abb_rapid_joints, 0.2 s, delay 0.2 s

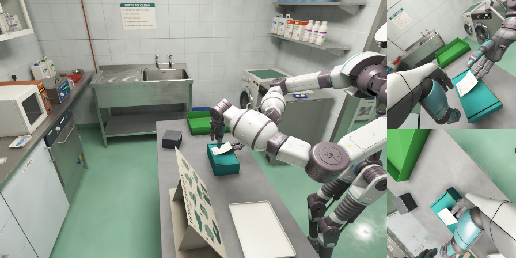R joints 69 41 -85 118 19 -69 -123, 686 -37 161, 92 39 -11, -2 -23 -97, 93, tips 21 1 153, 30 114 155, 5 114 155. L joints 76 29 -61 75 87 -74 -39, 780 60 206, -1 5 -100, -23 97 5, 62, tips 21 -17 153, 30 -99 155, 6 -99 154. Torso joints 563. Base. Camera 823 1061 843, 7 -87 -50, -100 -9 1
T_ROB_R: MoveAbsJ [68.9,41.1,-85.1,118.3,18.9,-68.9,-122.5], vmax, fine, tool0;
T_ROB_R: g_MoveTo 93.0;
T_ROB_R: Set_thumb [21.1,1.0,153.2];
T_ROB_R: Set_index [29.8,114.5,154.6];
T_ROB_R: Set_middle [5.5,114.5,154.5];
T_ROB_L: MoveAbsJ [75.9,28.8,-61.3,74.9,87.3,-73.9,-39.0], vmax, fine, tool0;
T_ROB_L: g_MoveTo 61.6;
T_ROB_L: Set_thumb [21.0,-17.0,153.0];
T_ROB_L: Set_index [30.2,-98.7,154.8];
T_ROB_L: Set_middle [5.5,-99.3,154.3];
Set_torso [562.6];
Set_base [0.0,0.0,0.0];

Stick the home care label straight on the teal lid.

T_ROB_R: MoveAbsJ [69.0,42.2,-85.4,118.2,19.4,-66.3,-124.1], vmax, fine, tool0;
T_ROB_R: g_MoveTo 93.1;
T_ROB_R: Set_thumb [21.2,1.6,153.2];
T_ROB_R: Set_index [29.8,114.2,154.6];
T_ROB_R: Set_middle [5.5,113.9,154.5];
T_ROB_L: g_MoveTo 62.0;
T_ROB_L: Set_thumb [21.1,-16.9,153.0];
T_ROB_L: Set_index [30.1,-98.9,154.8];
T_ROB_L: Set_middle [5.6,-99.4,154.3];
Set_base [-0.1,-0.1,0.0];
